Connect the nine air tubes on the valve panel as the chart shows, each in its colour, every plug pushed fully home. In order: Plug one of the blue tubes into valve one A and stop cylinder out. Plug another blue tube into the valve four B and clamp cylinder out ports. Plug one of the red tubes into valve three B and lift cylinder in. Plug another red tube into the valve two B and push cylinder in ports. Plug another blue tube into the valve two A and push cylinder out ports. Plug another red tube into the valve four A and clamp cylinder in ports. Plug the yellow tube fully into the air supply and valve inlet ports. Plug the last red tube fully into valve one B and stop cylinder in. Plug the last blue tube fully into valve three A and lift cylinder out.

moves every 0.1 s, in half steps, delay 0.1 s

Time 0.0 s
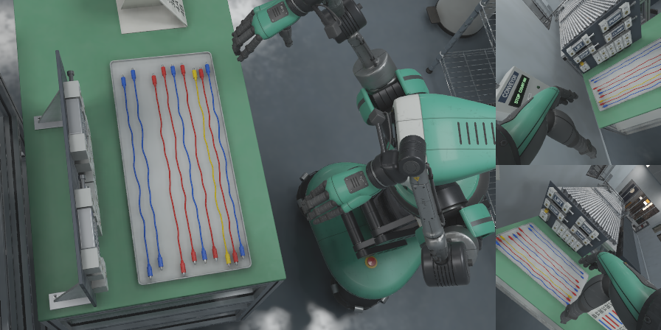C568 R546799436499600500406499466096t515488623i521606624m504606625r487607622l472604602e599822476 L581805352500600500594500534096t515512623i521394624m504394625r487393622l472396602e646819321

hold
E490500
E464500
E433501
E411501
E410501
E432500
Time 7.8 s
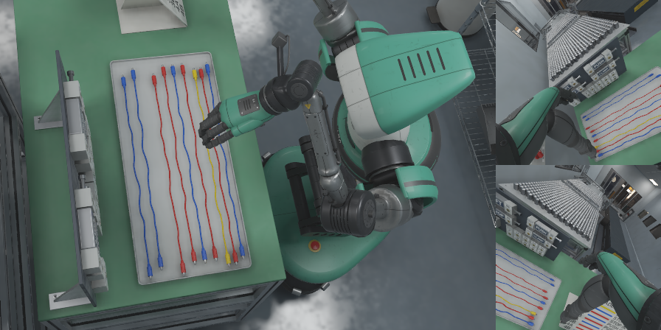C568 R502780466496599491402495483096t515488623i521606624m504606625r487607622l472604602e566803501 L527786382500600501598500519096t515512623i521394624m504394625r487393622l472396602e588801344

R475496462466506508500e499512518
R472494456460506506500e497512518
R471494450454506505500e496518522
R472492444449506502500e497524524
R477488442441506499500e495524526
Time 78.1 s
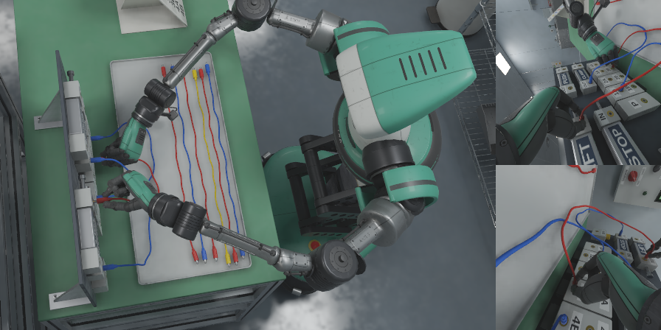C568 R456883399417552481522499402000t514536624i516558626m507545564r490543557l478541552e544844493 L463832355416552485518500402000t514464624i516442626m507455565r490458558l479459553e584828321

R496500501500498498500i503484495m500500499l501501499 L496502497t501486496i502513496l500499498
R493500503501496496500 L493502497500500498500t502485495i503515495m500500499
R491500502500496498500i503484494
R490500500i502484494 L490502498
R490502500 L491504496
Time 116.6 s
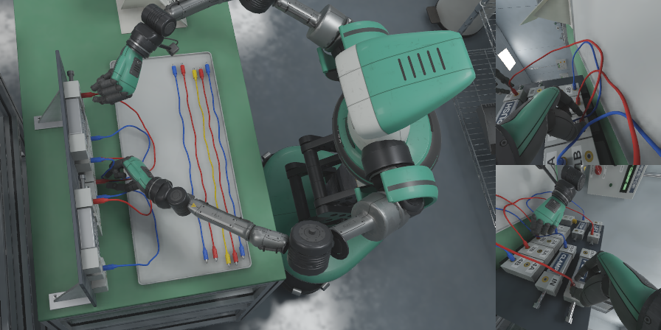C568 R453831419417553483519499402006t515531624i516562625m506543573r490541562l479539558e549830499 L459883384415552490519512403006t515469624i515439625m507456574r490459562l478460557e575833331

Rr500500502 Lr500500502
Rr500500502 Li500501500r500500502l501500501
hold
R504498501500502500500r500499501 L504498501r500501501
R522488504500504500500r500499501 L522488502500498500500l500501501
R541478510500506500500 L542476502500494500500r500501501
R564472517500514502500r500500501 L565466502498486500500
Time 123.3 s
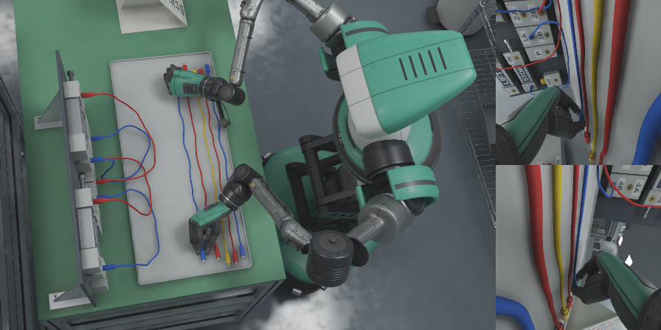C568 R497894469470553579406495468000t514536624i516557627m506544568r490540560l479539554e555836515 L519894343501553415600504504000t514463624i516442626m507456568r490460560l479460554e583824324

R500496502 L500496500
R500488502m500500497e502488498 L500488500m500500497r500499498l500499498
R500472500t502512497i502486495m500500497r499501498l500501499 L500472498e511486496
R502454498t502508498i502490497m500501498 L502456498t501491497i501511496m500499498r500499499l500499498e517476495
R502458500t501507498i501492497m500501500r499502500l500501500 L502458500t501495499i501508498r500498499l501500500e515478497
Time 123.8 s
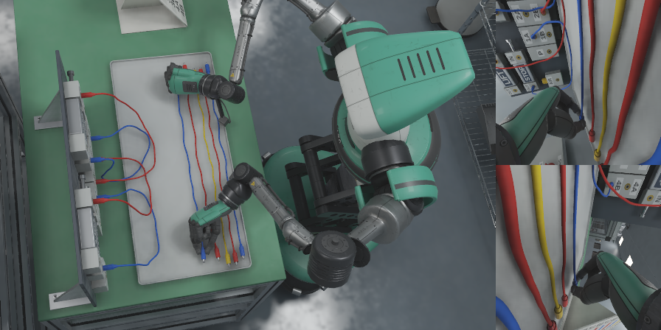C568 R496890469470554579406496468000t514535625i516557626m507544564r490541557l479541552e556834515 L519890342502553415600503504000t514464624i516442626m507456564r490459557l478459552e584823323

R502482500t501508498m500500502r500501501l500500501 Lt501494498i501507498m500500501r500499500
Lr500500501l501501502
Ri501492498r500500501l500500501 Lm500500502r500500502
R500500500
hold
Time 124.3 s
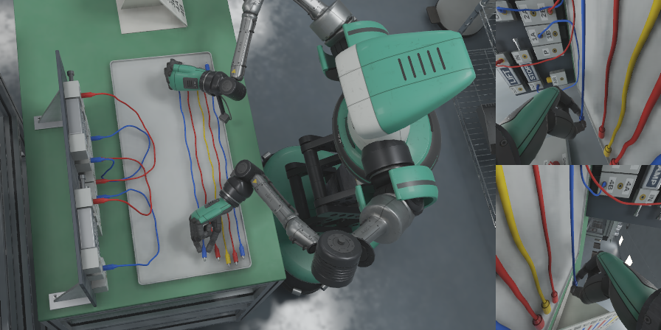C568 R497886469471554579405496468001t514535625i516557626m507544565r490542558l478541553e557832516 L519887343502553415600503504001t514465624i516443626m507456565r490458558l479459553e586820323

hold
hold
hold
R502484490498484502500 L499480506500514500500
R504470478493470505500 L498460512500528500500
R507462463491464506500 L498448522500534500500
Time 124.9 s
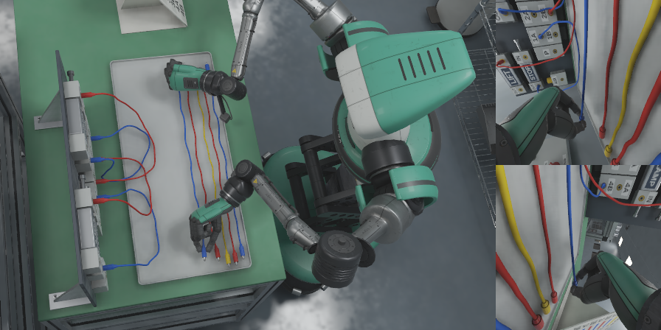C568 R496885468467554578407496464001t514535625i516557627m507544565r490542558l478541553e558832517 L519885343499553415600503500001t514465624i516443626m507455565r490458559l479459553e587820322

R506468450491464504500m500500501 L494448529500536500500e534500470
R502472437493462505500 L487446534498536500500e532500472
R502476429493462505500t502510497i502490497 L483446537498534500500t501492498
R503476423491462504500t502511496i502489496m500500499r500500499 L482444541500534500500t501490497i501509497
R502476419491464504500t502513496i502488496m500500498l500500499e494492491 L483442546500536498500t501489497i501510497m500500499r500500499l500499499
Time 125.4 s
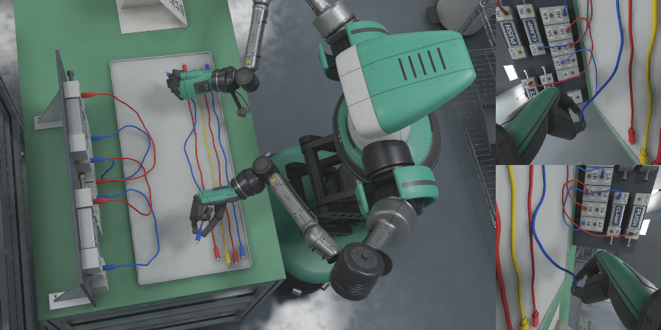C568 R497877453441557558424488436001t514535625i516557627m507544566r490542558l478541553e562831522 L515871351472552419595503469001t514465624i516443626m507455565r490458559l479459553e596817316

R503478413491464506500t502514495i502487495m500501497r500501498e489488482 L481440547500536498500t502488496i502511496m500500498r499500498
R502478409491462506500t502515495i502486495e488490479 L478440549500536500500t502487496i502513496l500499498
R500480406491462504500t502516495i502485495l500501499e485494475 L476442550500536500500t502486496i502514495r500499498
R500482404491462504500t502515496e481496470 L476440552500536500500
R501484402491462504500t502515495e479500469 L475440554500534500500m500500499
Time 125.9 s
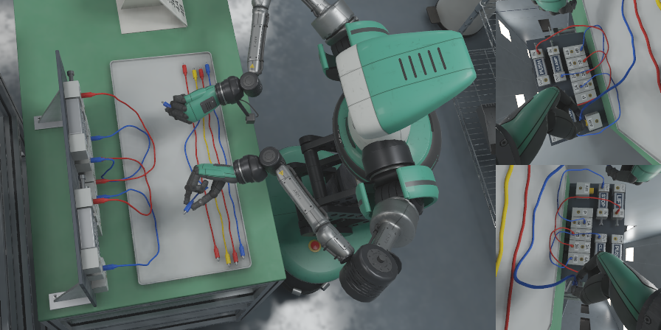C568 R497871429424557531450479416000t514535624i516556626m507545563r490543556l478541552e559828517 L509856364448552432580502440000t514464624i516443626m507455564r490458557l478458551e601814314

R496482404491462506500e479502469 L472440552500534500500
R492484405491462506500e479502469 L466444550500536500500
R490484406491462506500 L458444547500536500500
R485486407491462504500 L451448543500536498500
R477486410491462504500 L443452540500536498500
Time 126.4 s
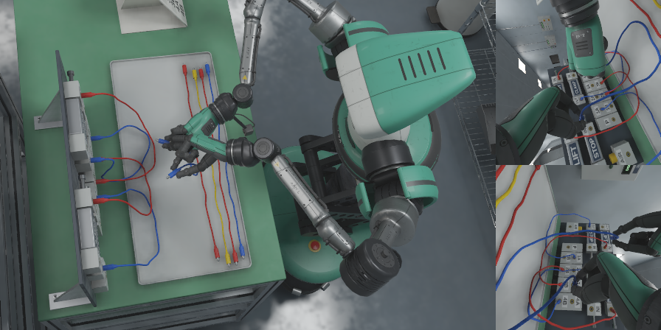C568 R495867403416554500482471406000t514536625i516556627m507545563r490543556l478542551e553828508 L500840379430552451557501418000t514464624i516443626m507455563r490457556l478458551e600811317

R462490415491462504500 L430456533500536500500
R443494426491464506500i503483494 L419460527500536500500
R417502455493472505500 L409470517500532500500
R399508484495478503500 L402480509500528500500
R402510509496486501500 L410492501500522500500e439542543
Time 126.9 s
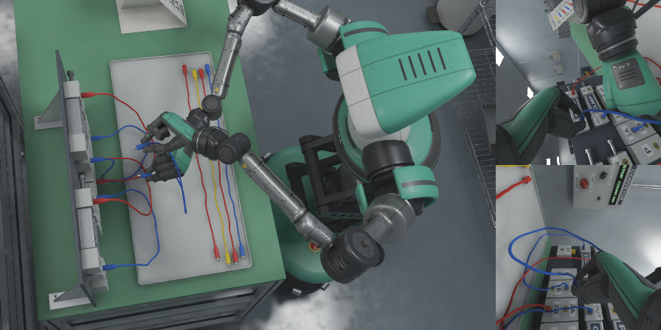C568 R483864381418550470512465407000t514535625i516556627m507545563r490543556l478542551e547833497 L480829388419552475529500404000t514464624i516443626m507455563r490457556l478458551e589814324

R416508522498492502500 L425498496500516500500e449536543
R438504525 L446502494500510500500e460528537
R460502519t502513496i502486495 L465504493500506500500
R482500511t502509498i502490497 L483502495t502488496i502511496
Rt502508498i502491497m500499501r500500501l501499501 Lt502492498i501507498
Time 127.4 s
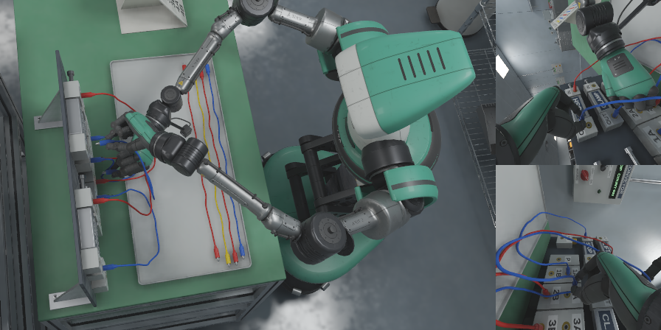C568 R464866385420548464520464409001t514535625i516556626m507545563r490543556l478542551e545837492 L462828387416553486516500401000t514464625i516443626m507455563r490457556l478458551e577823335

R500498500m500499502r500499501 L500498500500500502500t502493498i501506498m499500501r500500501l500501501
Ri501491497r500499502 Lm499500502r500501502
Rl501500501 Ll500501502
Lt501493498m500500502
R500500500 L500502500
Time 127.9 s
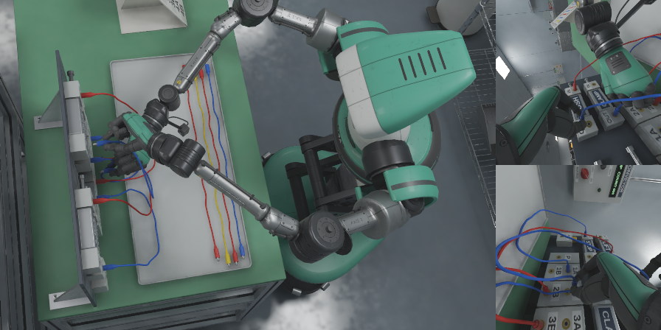C568 R463866385420548464519464409001t514534625i517556626m507544565r490542558l478541552e545837491 L461828387416552486516500401001t515464625i516442626m506455564r490458558l478459552e576823335

R498510500498500500500 L500510500
R496520499 L498520500
R494522499 L494520501
R491514496 L490516500502502500500
R488506498 L488508500
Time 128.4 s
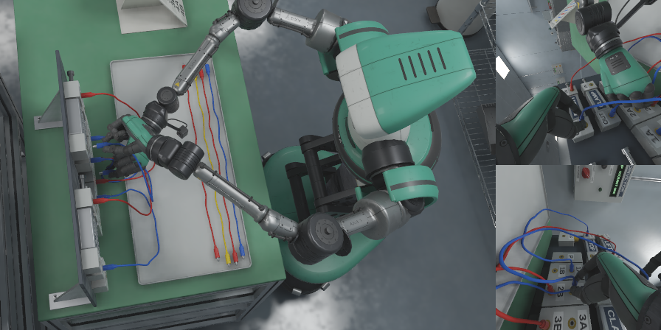C568 R462869385420548464519463409001t514534625i516556626m507544565r490542558l479541553e544841491 L461831387416552486516500401001t515464625i516442626m506455566r490458558l478459553e576825335

R488500498 L488502498500500500500
R486498499 L488498498
R486500499t501510497i501490497m500500501 L486500497
R490500498t501511497i501489496
R494500499t502512497i502487496m500500499r500500499l500500499
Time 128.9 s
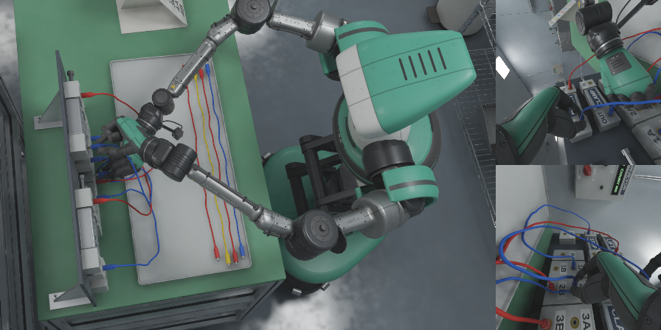C568 R459870384420548463519463409001t514534625i516556626m507544565r490542558l479541553e543842488 L457832387416553487516500401001t515464625i516442626m506455566r490458558l478459553e573827337

Rt502513496i503486495r500501498 Lt500491497i501508497l501500500
Rt502515495i503485494m500501498 Lt500490497i501510497m500500499
Rt502517494i502483493 Lt500488496i502512496m500500498r499499499l500499499
Rt502518494i502483493l500501499 L494500497500504498500t501486495i503514495
R494502499m500500499r500500499 L493500495500508498500t501485494i503516494m500500498r500499498l500499499
